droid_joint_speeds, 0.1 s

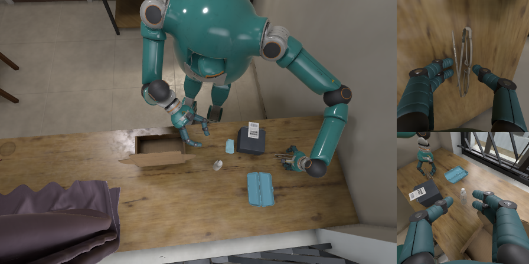R joints 57 6 -12 122 45 -98 83, 460 72 624, 32 76 -57, 92 -39 0, 36, tips 0 -27 146, 12 26 147, -12 26 147. L joints 36 78 -27 84 88 -100 20, 358 498 397, -38 -8 -92, -91 -16 39, 35, tips 0 27 146, 12 -25 147, -12 -25 147. Torso joints 440. Base. Camera 696 91 1354, -33 -5 -94, -28 96 5

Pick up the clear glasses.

[0.00, 0.00, 0.00, -0.01, 0.00, 0.00, 0.00, 0.72, 0.000, 0.000, 0.000, 0.000, 0.000, 0.000, 0.000, 0.000, 0.000, 0.00, -0.01, 0.00, -0.01, 0.00, 0.00, 0.00, 0.79, 0.000, -0.020, 0.000, 0.000, 0.018, -0.001, 0.000, 0.018, -0.001, 0.001, 0.000, 0.000, 0.00]
